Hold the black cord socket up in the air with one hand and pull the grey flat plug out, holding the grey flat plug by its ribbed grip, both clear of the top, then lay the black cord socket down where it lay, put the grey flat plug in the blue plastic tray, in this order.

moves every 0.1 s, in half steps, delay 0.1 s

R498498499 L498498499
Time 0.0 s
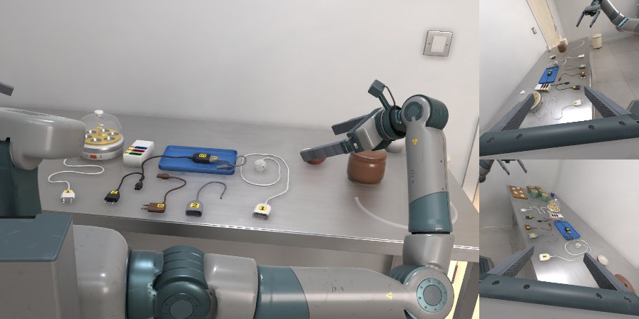C524 R551618535438550561561481577128e588653446 L365613558583544533524525406128e283651492

R492500507500498500500 L517502508
R479504522499496502500 L543508522498498499500
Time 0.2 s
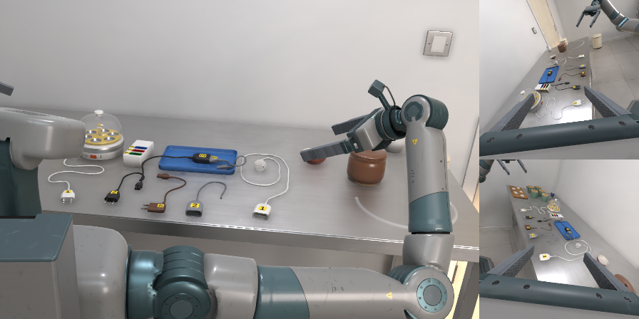C524 R551618535438550560560481577128e588653446 L366613558583544533524524406128e284651492

R464508541499490502500 L576516542497498498500
R452514557496486502500 L601522556495496496500
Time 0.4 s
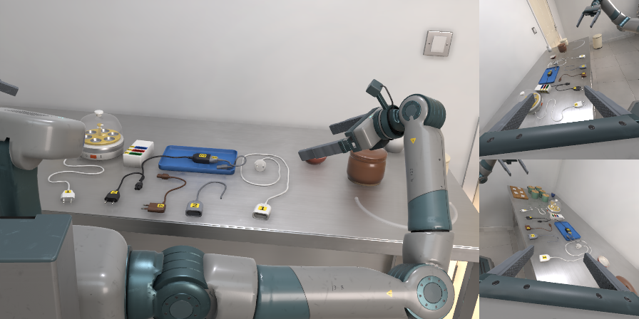C524 R549619538436550559559482579128e588651446 L371615561583544533525524406128e286652495

R445516566496484502500 L616526565495496496500
R441520571495482504500 L624528568495494496500
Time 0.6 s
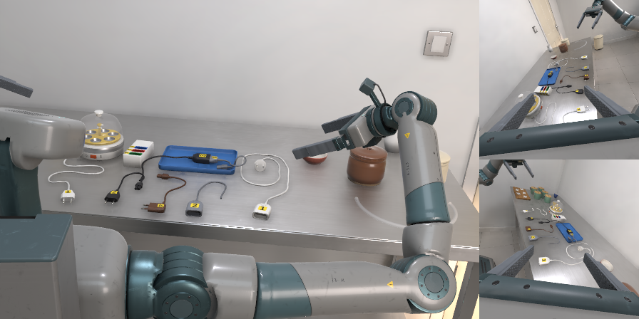C524 R545620544433550555555483582128e589646446 L380617567583544533526522406128e292652500

R437520573496480505500 L625528569494494495500
R435520573496478505500 L624530568494494495500
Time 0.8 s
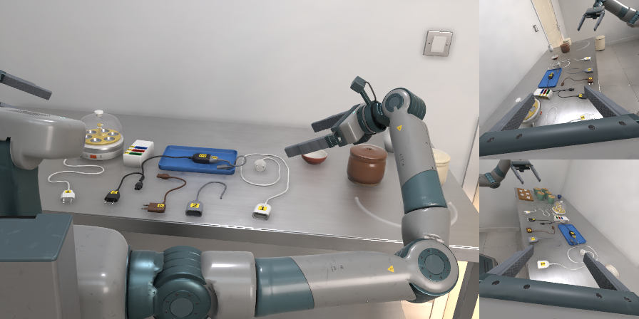C524 R540622550430551550550485585128e588638447 L390619572583544534527520406128e298652505

R435520573496476505500 L624532568494494495500
R436520572496476505500 L624534568495492494461
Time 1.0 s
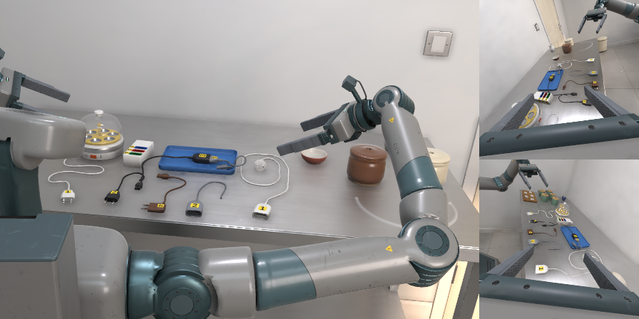C524 R534624556426550544544487589128e587628450 L400622578583544534529517406128e305653510

R434522571496476505500 L625536569495492494500
R433522572496476505500 L624538568494492495500
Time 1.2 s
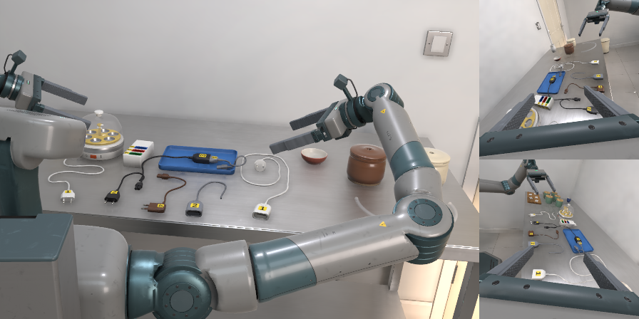C524 R530626561422550538538489592128e584620455 L411625584583543534531515406095e312653514

R431524571494474505500 L623542570492492494500
R430524570494474505500 L621544569492492494500
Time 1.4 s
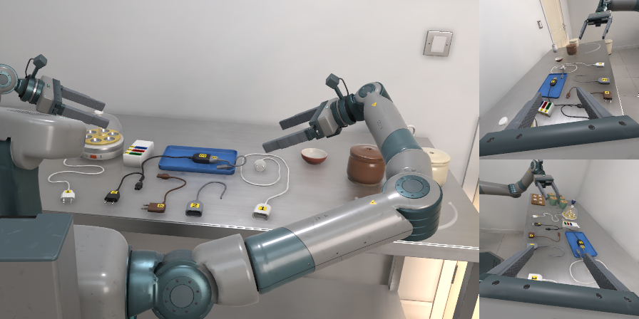C524 R524628567419550531531491595128e580613463 L421628590583543535533513406089e320654518

R428524569494474505500 L621546569492492494500
R428526566496476505500 L622548567494492495500
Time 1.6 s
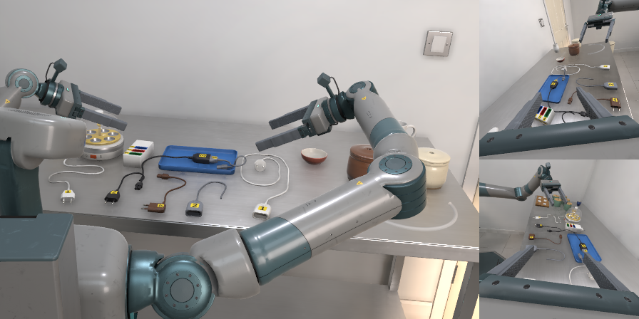C524 R519630573416549524524494597128e575608472 L431632596583542535535510407089e329654521

R428526566496476505500 L621550566494492495500
R427528563496476505500 L619552565494492495500
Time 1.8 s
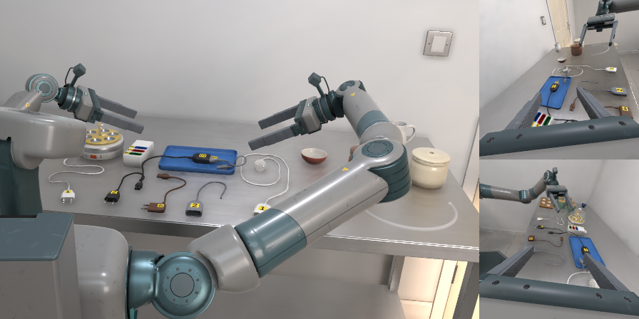C524 R513632579414548517517495598128e569607482 L441636601583542536536507407089e338655524

R427530563496478505500 L618558566494492495500
R427530560496480505500 L616562565495492494500
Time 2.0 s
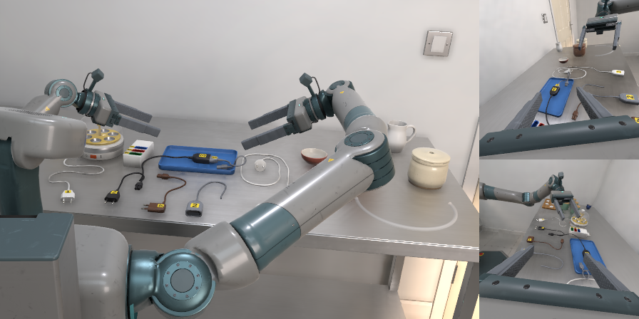C524 R508635584413548511510497599128e563606491 L451641607583542536538505408089e347655525

R432530554496482505500 L611564561495494496500
R437528547498484503500 L607564558495494496500
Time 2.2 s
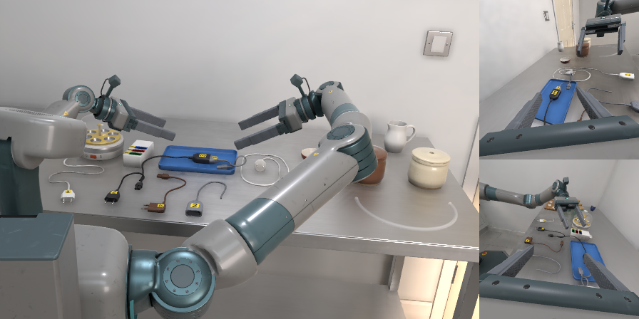C524 R502637589412547505505498600128e556608500 L460646612583541537539503408089e356655527

R444524538498488503500 L593560550
R453520530497490500500 L576552539498494496500
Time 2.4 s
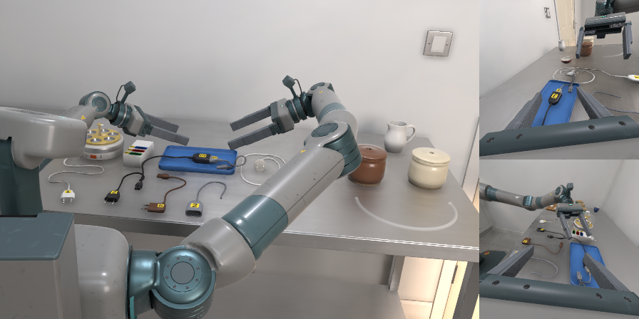C524 R498640593411546501501499600128e550610506 L469651617583541537540501408089e366654527

R466512519 L550538527
R480506510500496500500 L526520515
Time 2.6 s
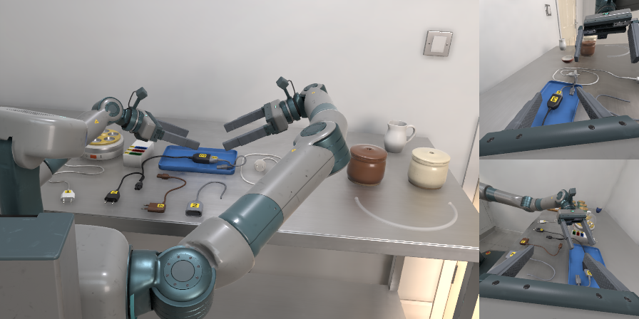C524 R495641595411546499498500600128e546611510 L474655619583541538541500409089e373654526

L508506506500498500500
hold
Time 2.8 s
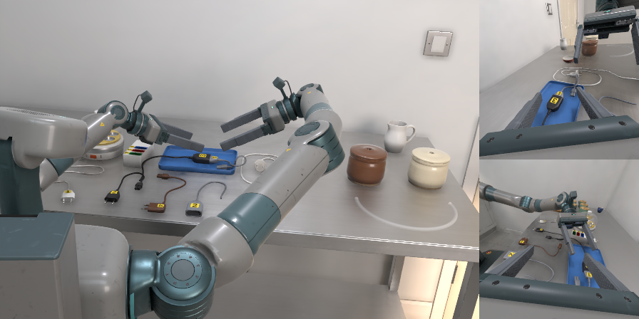C524 R494642596411546498498500600128e545612511 L475657620583540538542500409089e374654526

hold
hold
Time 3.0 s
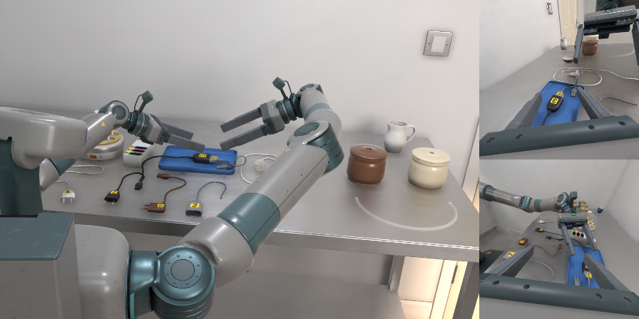C524 R494642596411546498498500600128e545612511 L475657620583541538542500409089e375654526

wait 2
R496496495 L496496495
R495494494
L495496494
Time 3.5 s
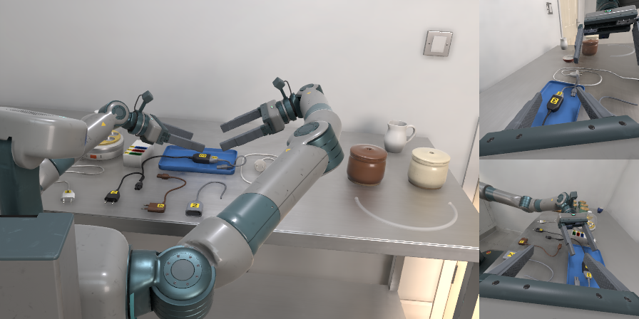C524 R494642596411546498498500600128e545612511 L475656620583541538542500409089e374654526

hold
hold
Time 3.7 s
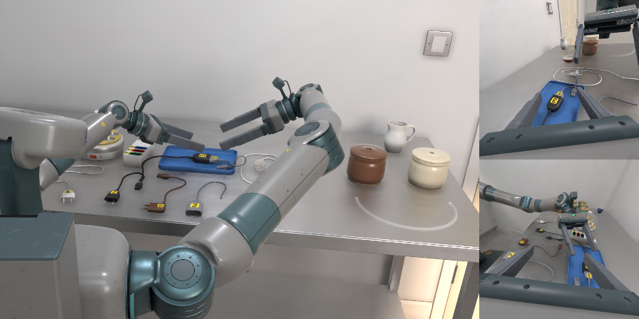C524 R493641595411546498498500600128e546611511 L475656620583541538542500409089e374654526

hold
L508514506501500498506
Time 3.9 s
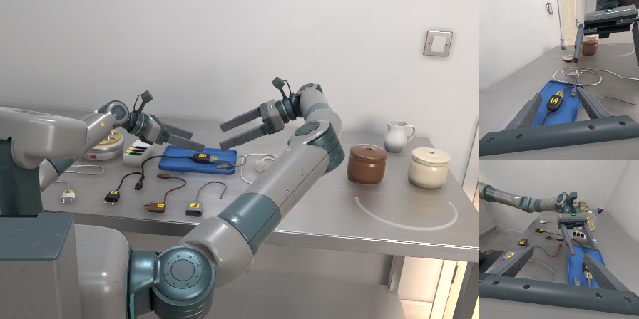C524 R493641595411546498498500600128e546611511 L475656620583541538542500409089e374654526

L519530514
L529546522501498498500
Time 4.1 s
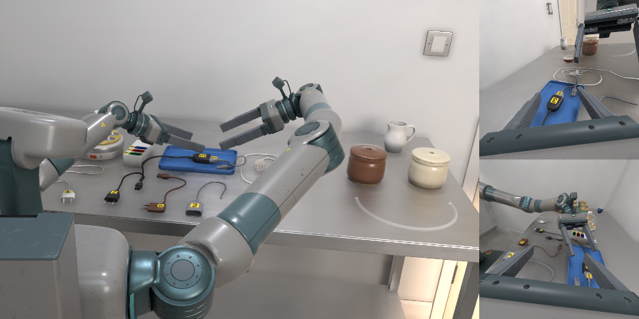C524 R493641595411546498498500600128e546611511 L476658621583540538542500409095e376654526

L532552524501498498500
L527552520
